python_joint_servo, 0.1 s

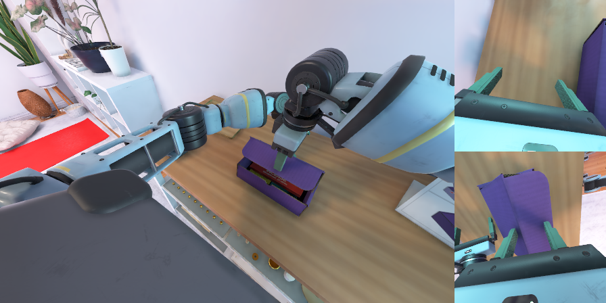R joints 123 0 -80 80 -93 99 -5, 499 72 173, 9 0 -100, -99 8 -9, 55. L joints 107 15 -77 48 98 -58 -76, 725 57 60, 26 -56 -79, -93 7 -36, 110. Torso joints 369. Base. Head 34 46. Camera 194 45 472, 57 39 -72, 56 -83 0
right.servo_j([2.152, -0.002, -1.403, 1.398, -1.625, 1.732, -0.094])
right.gripper.move(0.055)
left.servo_j([1.872, 0.260, -1.336, 0.831, 1.709, -1.016, -1.332])
left.gripper.move(0.110)
torso.move(0.369)
base.move(0.000, 0.000, 0.000)
head.move(0.600, 0.801)

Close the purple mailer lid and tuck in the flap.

right.servo_j([2.152, -0.003, -1.403, 1.397, -1.626, 1.730, -0.094])
left.servo_j([1.870, 0.277, -1.341, 0.875, 1.699, -1.010, -1.302])
head.move(0.598, 0.800)
